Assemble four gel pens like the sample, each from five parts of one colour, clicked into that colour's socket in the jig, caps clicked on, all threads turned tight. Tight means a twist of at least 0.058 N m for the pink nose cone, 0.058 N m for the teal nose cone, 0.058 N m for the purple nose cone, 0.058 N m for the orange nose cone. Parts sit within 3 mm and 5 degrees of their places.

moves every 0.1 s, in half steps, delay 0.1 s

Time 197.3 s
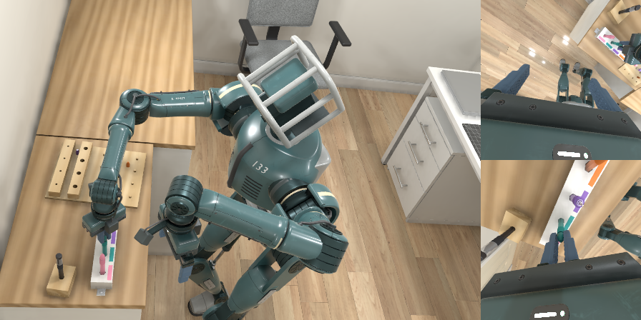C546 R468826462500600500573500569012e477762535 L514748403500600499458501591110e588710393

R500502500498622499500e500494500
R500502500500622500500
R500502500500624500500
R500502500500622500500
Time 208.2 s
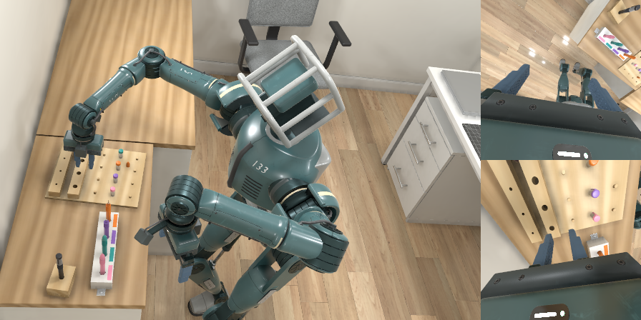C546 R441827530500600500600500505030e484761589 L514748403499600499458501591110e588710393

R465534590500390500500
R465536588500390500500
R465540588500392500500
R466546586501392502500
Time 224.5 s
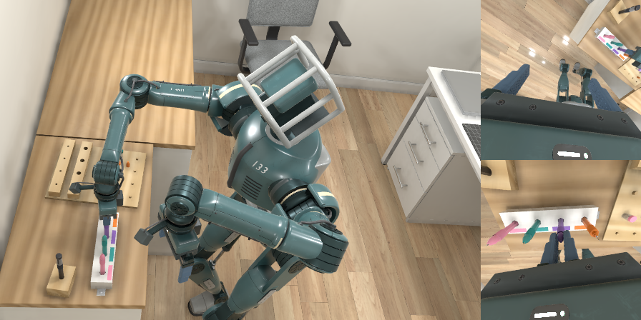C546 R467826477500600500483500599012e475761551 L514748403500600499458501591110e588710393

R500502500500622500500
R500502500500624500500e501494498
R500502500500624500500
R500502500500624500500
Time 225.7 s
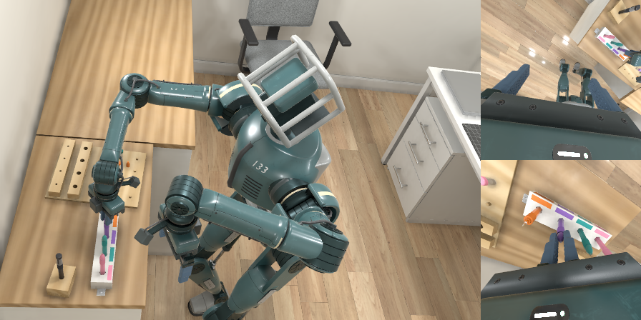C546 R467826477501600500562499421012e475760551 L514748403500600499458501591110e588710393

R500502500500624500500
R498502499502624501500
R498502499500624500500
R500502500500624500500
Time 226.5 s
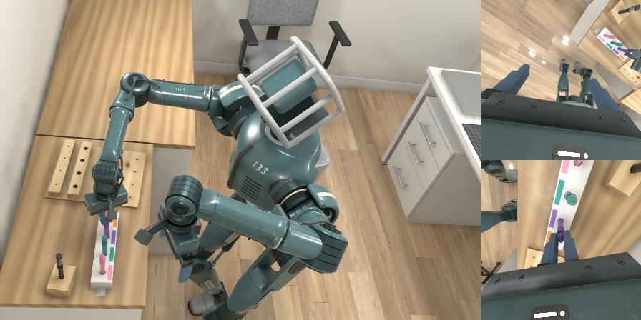C546 R467826477501600500410500457012e475759551 L514748403500600499458501591110e588710394

R500502500500548500500
hold
hold
hold
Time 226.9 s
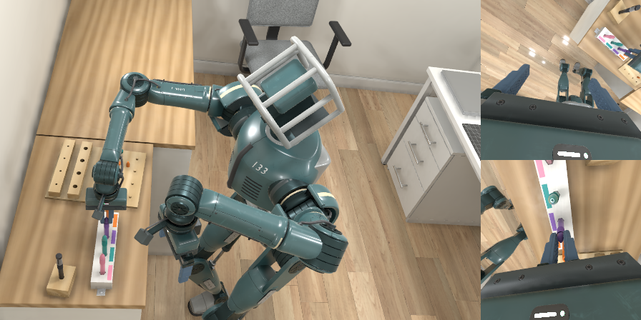C546 R467826477500600500401500488012e475759551 L514748403500600499458501591110e588710394

R500502500500500500510
R500502500500500500509
hold
hold
R500498500500472500500
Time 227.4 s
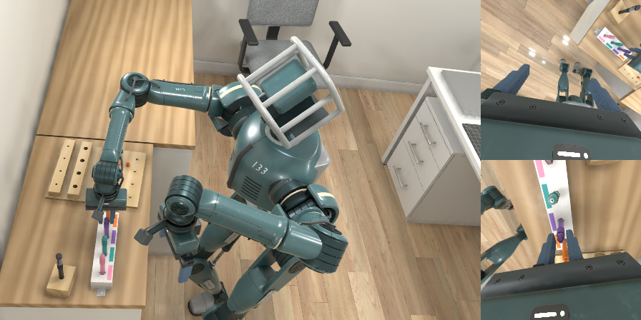C546 R467826477501600500401501488021e475759551 L514748403500600499458501591110e588710394

R500498500500426500500e500496500
R498498499500390500500
R500498500500378500500
R500500500500376500500
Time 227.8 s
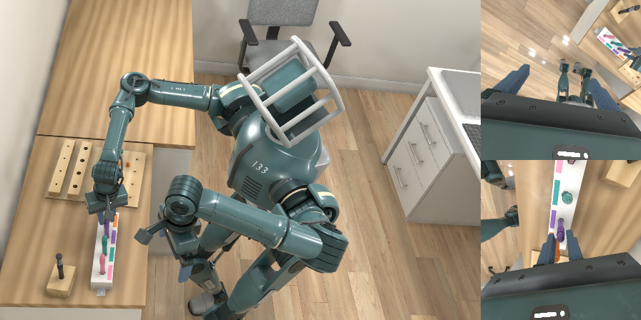C546 R467826477501600500416500446021e475759550 L514747403499600499458501591110e588710393

R500500500500378500500
R498500499499378502500
R500500500499378502500
R500500500500378500500
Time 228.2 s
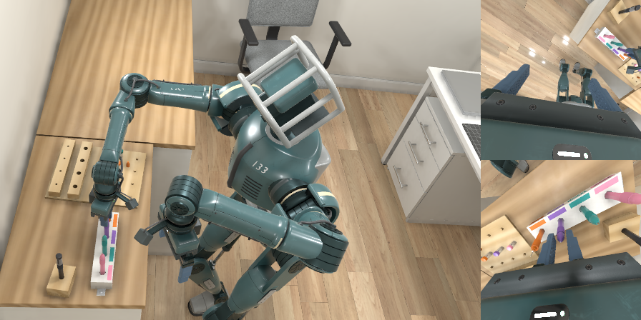C546 R467826477500600500489500401021e475760550 L514748403500600499458501591110e588710393

R500500500501376498500e501494498
R500500500500378500500
R500500500500376500500
R500500500500376500500
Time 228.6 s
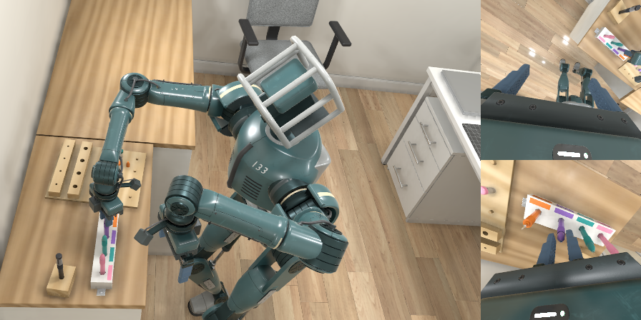C546 R467826477500600500570500429021e475760550 L514748403500600499458501591110e588710393

R500500500500376500500
R500500500500376500500
R500500500500378500500
R500500500500376500500
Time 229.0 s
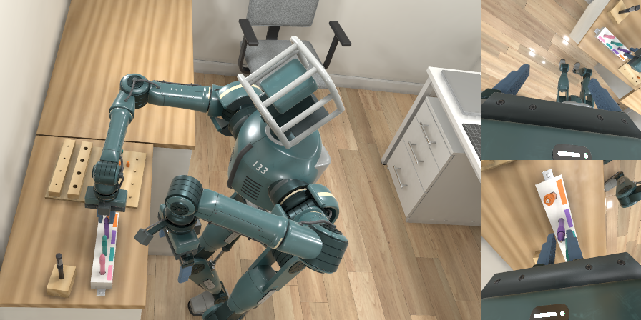C546 R467826477500600500599500510021e475761551 L514748403500600499458501591110e588710393

R500500500500378500500
R500500500500378500500
R500500500500378500500e500498500
R500500500500376500500
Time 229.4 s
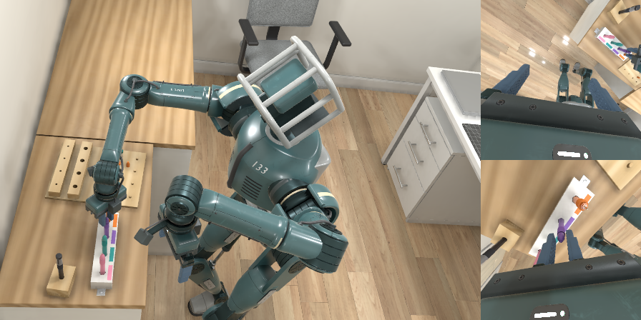C546 R467826477500600500555500583021e475762551 L514748403500600499458501591110e588710393

R500500500500376500500
R500500500500402500479
R500500500500452500500
hold
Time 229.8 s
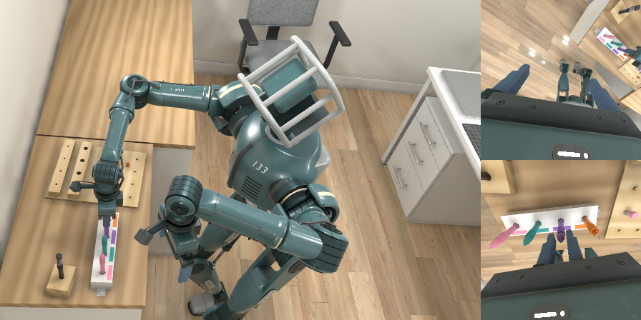C546 R467826477500600499475501597019e475762551 L514748403500600499458501591110e588710393

hold
hold
hold
R500502500500526500500
R500502500500572500500
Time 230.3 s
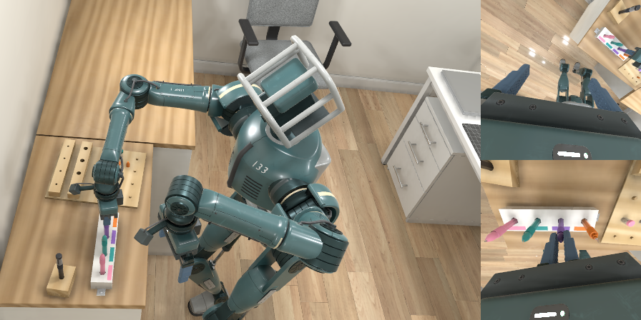C546 R467826477500600499470501595012e475762551 L514748403500600499458501591110e588710393

R500502500500608500500e501496498
R500502500500622500500
R500504500500624500500
R500504500500624500500
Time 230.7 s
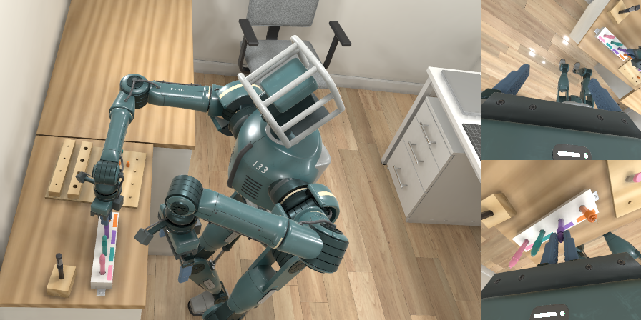C546 R467826477500600500536500593012e475761551 L514748403500600499458501591110e588710393

R500504500500624500500e501498498
R500502500500622500500
R500502500498624499500
R500502500498622499500
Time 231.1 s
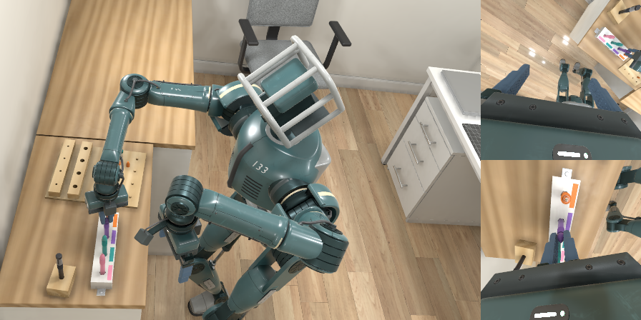C546 R467826477500600500595500531012e475761550 L514748403500600499458501591110e588710393

R498502499500624500500e501494498
R498502499500622500500
R498502499500624500500
R498502499500624500500
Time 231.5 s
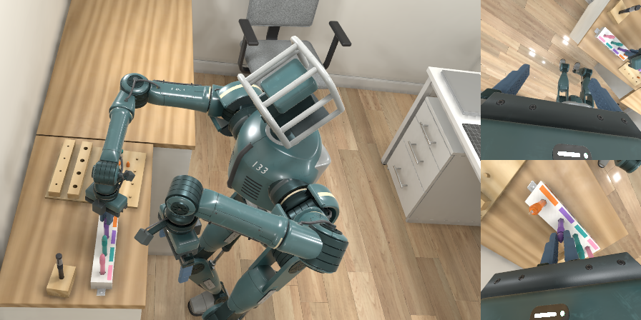C546 R467826477501600500584500446012e475760550 L514748403500600499458501591110e588710393

R498502499499624502500
R500502500499624502500
R500502500500622500500
R500502500500622500500e500496500
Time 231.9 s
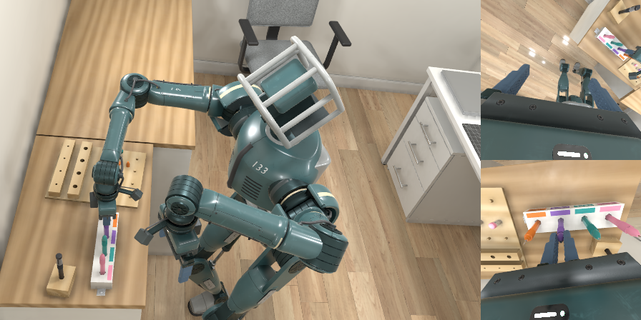C546 R467826477500600500510500401012e475760551 L514748403500600499458501591110e588710393

R500504500500622500500
R500504500500624500500
R498504499500624500500
R498502499500624500500e501494498
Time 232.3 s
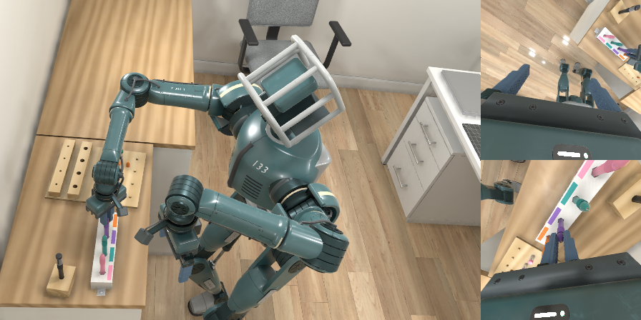C546 R467826477500600500429500429012e475760551 L514748403499600499458501591110e588709393

R500502500500596500500
R500502500500550500500
hold
hold
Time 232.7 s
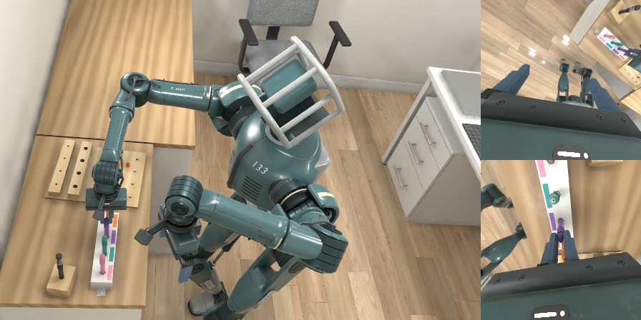C546 R467826477500600500401500487012e475759550 L514748403500600499458501591110e588710393

R500502500500500500510
R500502500500500500509
hold
R500500500
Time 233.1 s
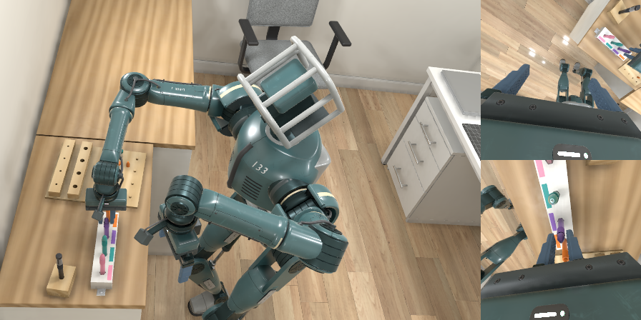C546 R467826477501600500401501488021e475759550 L514748403500600499458501591110e588710393

R500500500500492500500
R500500500500450500500
R500498500500406500500
R500498500500382500500
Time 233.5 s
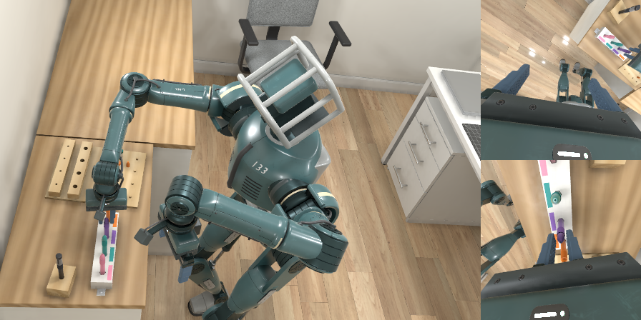C546 R467826477501600500403501474021e475759550 L514748403500600499458501591110e588710393

R500498500500378500500
R498500499500378500500
R498500499500378500500e500500500
R500500500500376500500
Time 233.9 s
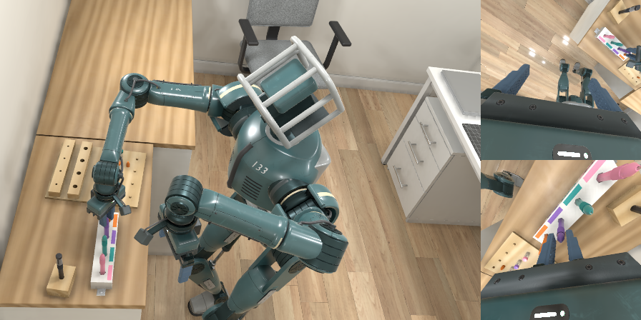C546 R467826477501600500457500410021e475760550 L514748403500600499458501591110e588710393

R500500500500376500500
R500500500500378500500
R500500500498378499500
R502500501500376500500
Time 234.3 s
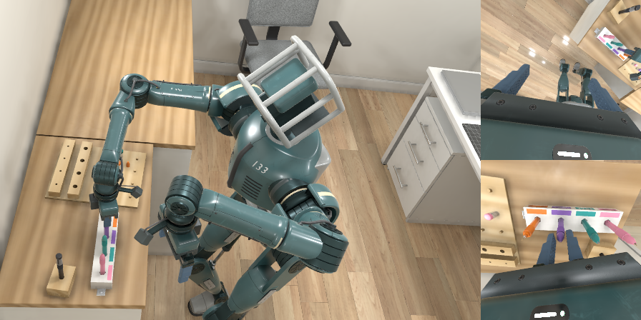C546 R467826477500600500543500410021e475760550 L514748403500600499458501591110e588710393

R500500500500378500500e501494498
R500500500500378500500
R500500500500376500500
R500500500500378500500
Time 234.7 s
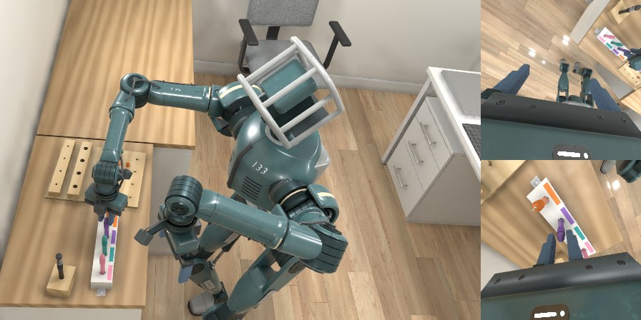C546 R467826477500600500597500477021e475760551 L514748403500600499458501591110e588710394

R500500500500376500500
R500500500500376500500
R500500500500376500500
R500500500500378500500
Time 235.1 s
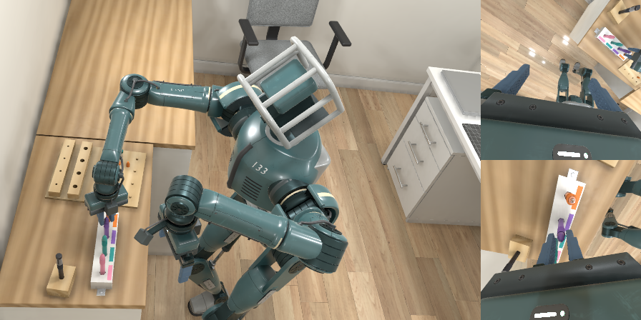C546 R467826477500600500579500562021e475761551 L514748403500600499458501591110e588710394

R500500500500376500500
R500500500500378500500e500498500
R500500500500386500479
R500500500502426501500
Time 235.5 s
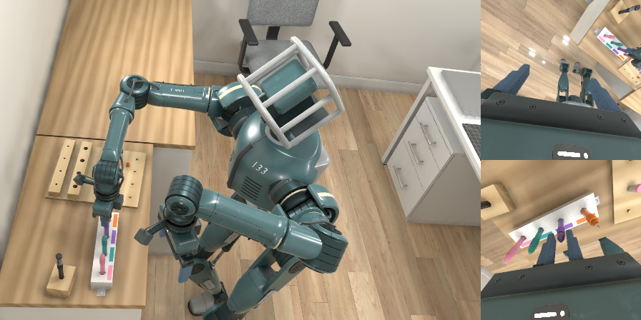C546 R467826477500600499503501600021e475762551 L514748403500600499458501591110e588710394

R500502500502470501500
hold
R500500500500508500500
R500502500500550500500
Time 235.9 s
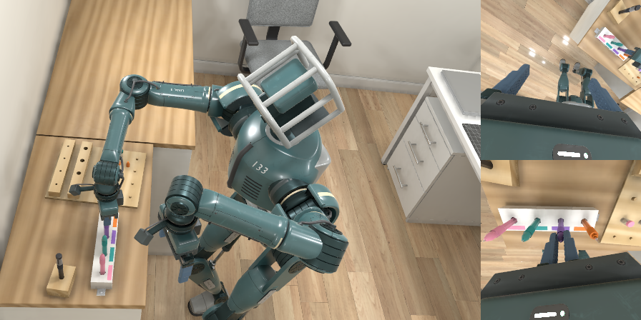C546 R467826477500600500469500595012e475762551 L514748403500600499458501591110e588710393

R500502500500594500500
R500502500500614500500
R500502500500618500500e501494498
R500502500500620500500
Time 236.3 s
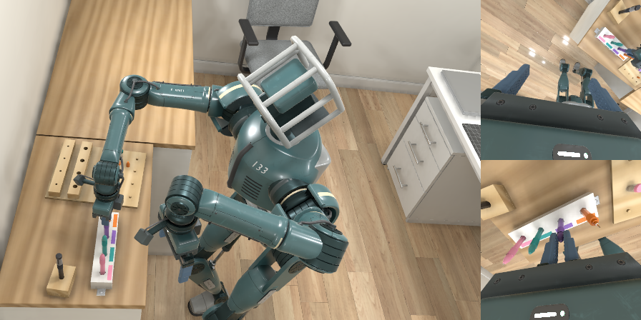C546 R467826477500600500524500597012e475762551 L514748403500600499458501591110e588710393

R500502500500620500500
R500502500498620499500
R500502500500620500500
R500502500500620500500
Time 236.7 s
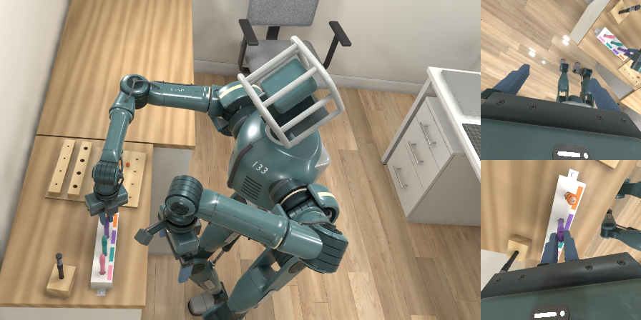C546 R467826477500600500589500545012e475761551 L514748403500600499458501591110e588710393

R500502500500620500500e500496500
R500502500500618500500
R500502500500620500500
R500502500500620500500
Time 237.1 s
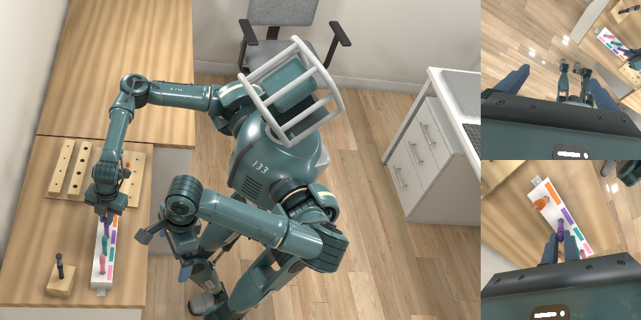C546 R467826477501600500592499461012e475761551 L514747403499600499458501591110e588709393

R500502500500618500500
R500502500500618500500e501492498
R500502500500620500500
R500502500500620500500
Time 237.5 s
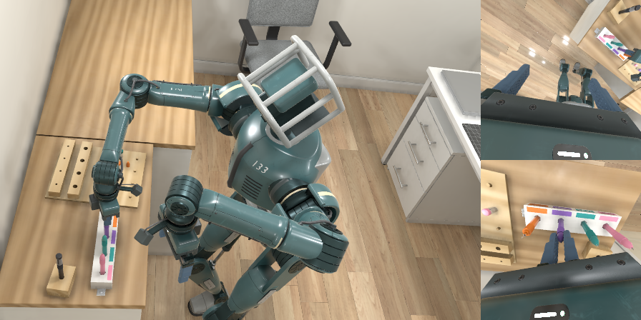C546 R467826477501600500530500405012e475760551 L514748403500600499458501591110e588710393

R498502499500620500500
R498502499500620500500
R500502500500614500500
R500502500500572500500
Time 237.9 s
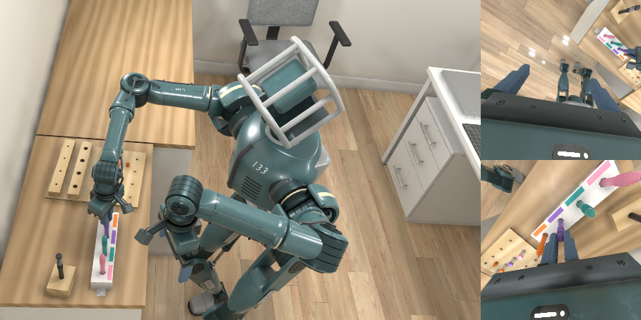C546 R467826477501600500446500416012e475760551 L514748403500600499458501591110e588710393

hold
hold
hold
R500502500500542500500
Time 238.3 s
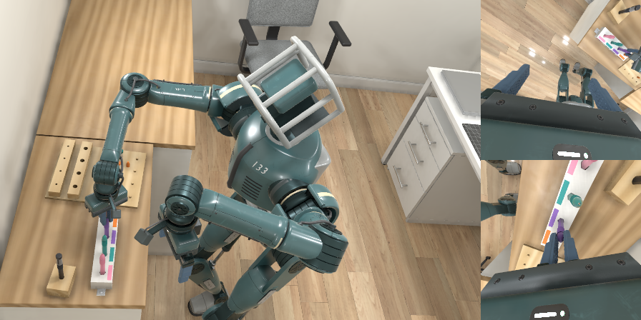C546 R467826477501600499423500437012e475760551 L514748403500600499458501591110e588710393

R500502500500578500500
R500502500500578500500
R498502499500554500500
R498502499500530500500
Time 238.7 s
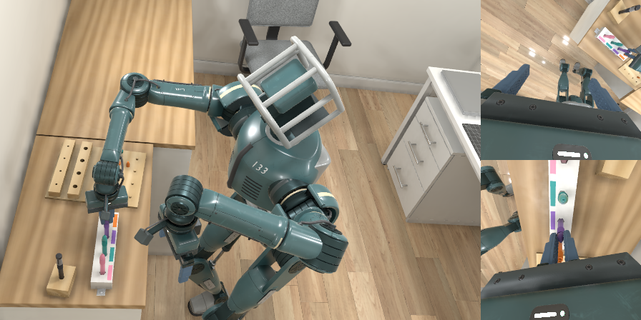C546 R467826477500600499404500471012e475760551 L514748403500600499458501591110e588710393

R500502500500510500500
R500502500500494500500
R500502500500482500500
R500502500500478500500
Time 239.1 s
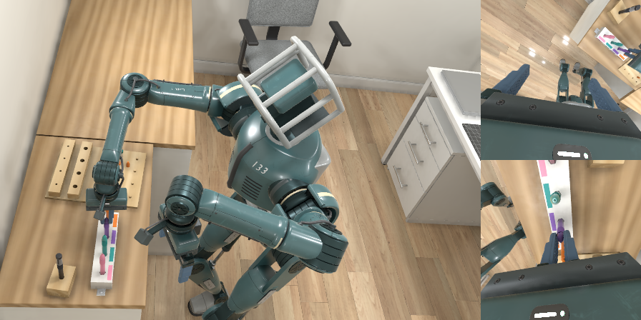C546 R467826477500600499402500482012e475760551 L514748403500600499458501591110e588710393

R498502499500480500500
R500502500500486500500
R500502500500494500518
hold
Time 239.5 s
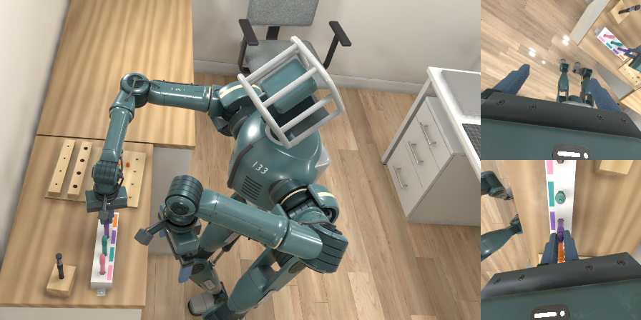C546 R467826477501600499404500471012e475760551 L514748403500600499458501591110e588710393

hold
hold
hold
hold
hold
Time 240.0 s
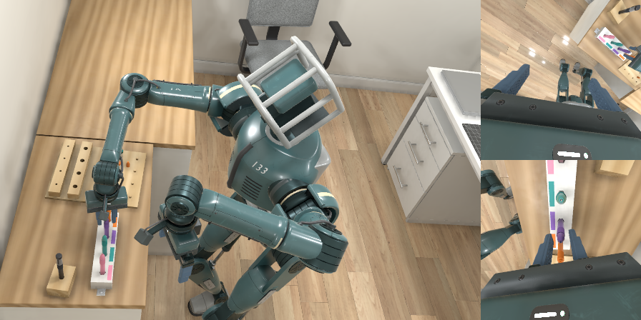C546 R467827477500600499405500470030e475760551 L514748403500600499458501591110e588710393

R500472500
R499446504500494500500e501466502
R501438519500472500500
R504448537502444501500
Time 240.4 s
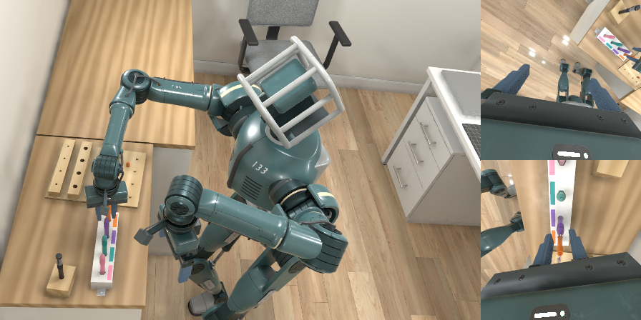C546 R467819478500600499406500466030e475757551 L514748403500600499458501591110e588710393

R503464555500416500500
R505482566500398500500
R505498572500388500500
R505506572502386501500
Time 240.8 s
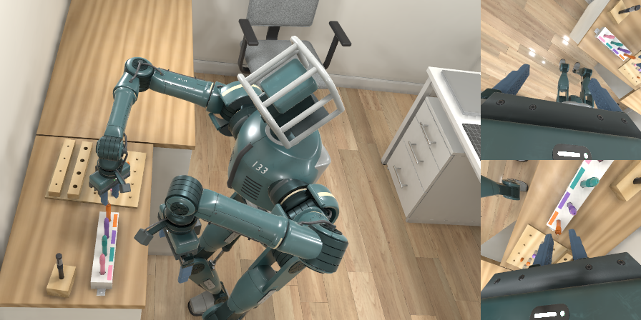C546 R468813490500600499444499417030e476754562 L514748403500600499458501591110e588710393

R505512570502388501500
R505516570500388500500
R505518572501388498500e521510566
R505520572501388498500e525504565
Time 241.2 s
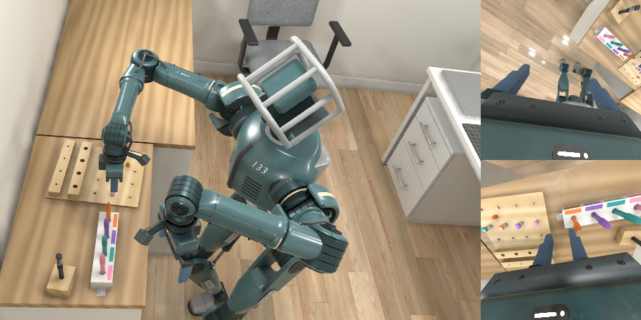C546 R469816505500600499522499402030e479756577 L514748403500600499458501591110e588710393

R505522570500388500500
R505524570500388500500
R503524569502388501500
R505528572502386501500
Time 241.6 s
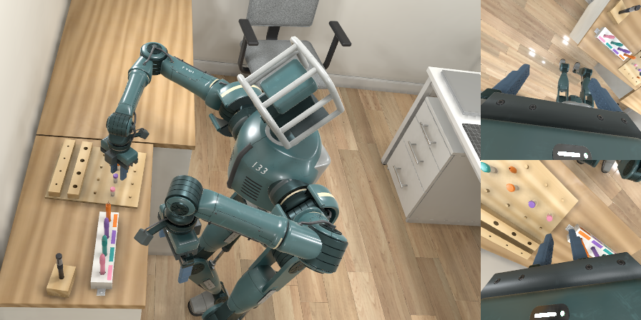C546 R470820517500600499580499440030e485758591 L514748403500600499458501591110e588710394

R505532570500388500500
R505532572500388500500e545508556
R505534572500388500500e546504552
R505536570500388500500
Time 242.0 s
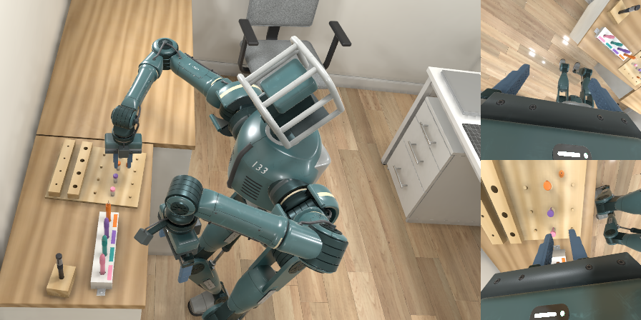C546 R471827535500600500596500527030e493762603 L514747403500600499458501591110e588710393

R505542570500388500500
R505546572502386501500
R503550569502390501500
R505556566500396500500
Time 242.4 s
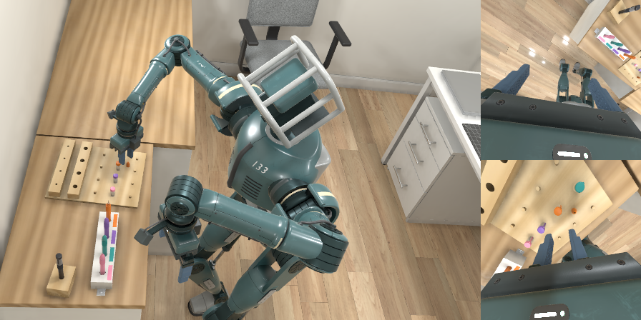C546 R472836549500600500547500588030e504763613 L514748403500600499458501591110e588710393

R504552547500426500500
R503542528500456500500
R499522510502482501500
R499508502
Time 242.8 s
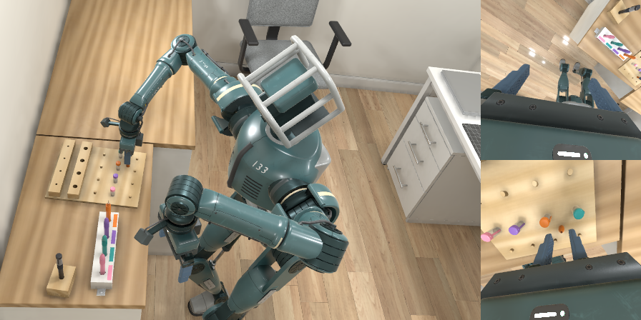C546 R472846558500600500502500600030e510765618 L514748403500600499458501591110e588710393

R501502498500500500500
hold
hold
R502524501
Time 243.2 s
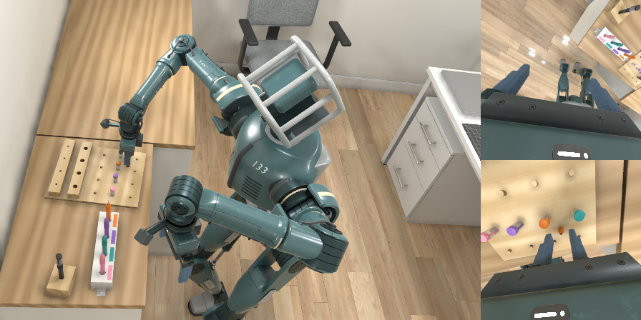C546 R472846558500600500501500600030e509765617 L514748403500600499458501591110e588710393

R502544501
R500540500
R498518499
R500506500
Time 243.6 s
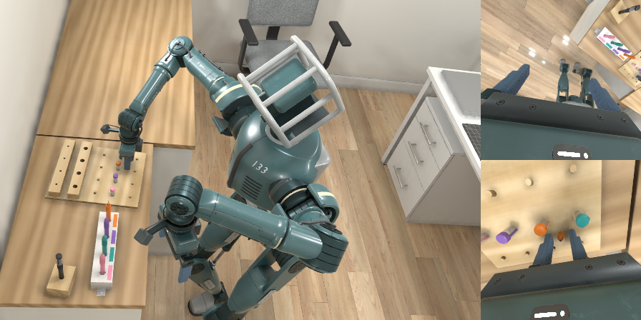C546 R472853558500600500501500600030e508766616 L514748403500600499458501591110e588710393

hold
hold
R500500500500500500470
hold
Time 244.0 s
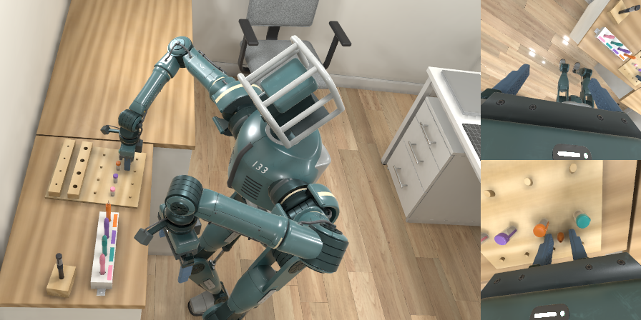C546 R472853558500600500501500600030e507766616 L514748403500600499458501591110e588710393

hold
hold
hold
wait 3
R500488500
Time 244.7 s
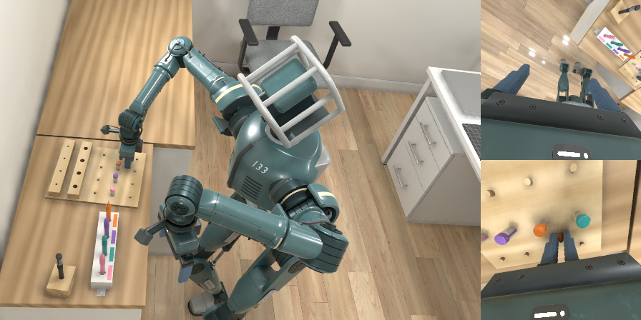C546 R472853558500600500501500600012e507766616 L514748403500600499458501591110e588710393

R499472498500498500500
R497450481500490500500
R496434462500480500500
R494430440500470500500e467488476
